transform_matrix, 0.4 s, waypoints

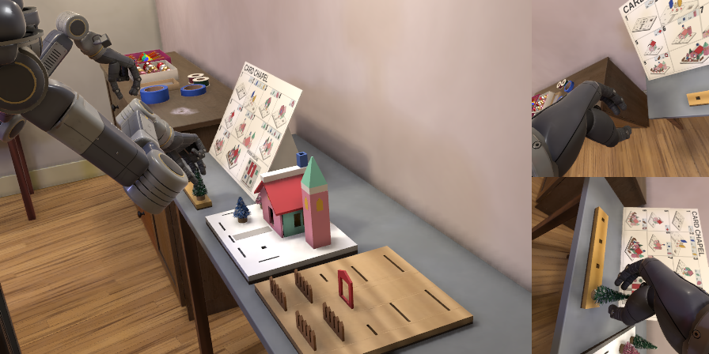R 427 140 64, 41 -24 -88, 49 87 -1, 35, tips 15 22 124, 24 72 125, 6 72 125, -10 40 66, -21 39 60. L 333 471 223, 0 1 -100, -91 -42 0, 28, tips 15 -25 124, 24 -68 125, 6 -68 125, -10 -40 66, -21 -39 59. Base. Camera 136 -1258 635, 30 87 -39, 93 -36 -9
right matrix: -0.769 0.495 0.405 0.427 0.435 0.869 -0.236 0.140 -0.469 -0.005 -0.883 0.064; gripper: 0.035; thumb: 0.015 0.022 0.124; index: 0.024 0.072 0.125; middle: 0.006 0.072 0.125; ring: -0.010 0.040 0.066; little: -0.021 0.039 0.060
left matrix: 0.420 -0.907 -0.003 0.333 -0.907 -0.420 0.006 0.471 -0.006 0.000 -1.000 0.223; gripper: 0.028; thumb: 0.015 -0.025 0.124; index: 0.024 -0.068 0.125; middle: 0.006 -0.068 0.125; ring: -0.010 -0.040 0.066; little: -0.021 -0.039 0.059
base: 0.000 0.000 0.000

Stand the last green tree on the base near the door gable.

right matrix: -0.769 0.495 0.406 0.427 0.435 0.869 -0.235 0.140 -0.469 -0.004 -0.883 0.053; gripper: 0.030; thumb: 0.015 0.027 0.124; index: 0.024 0.070 0.125; middle: 0.006 0.069 0.125; ring: -0.010 0.041 0.065; little: -0.021 0.039 0.058
left matrix: 0.420 -0.907 -0.002 0.333 -0.907 -0.420 0.005 0.471 -0.006 0.000 -1.000 0.223; thumb: 0.015 -0.026 0.124
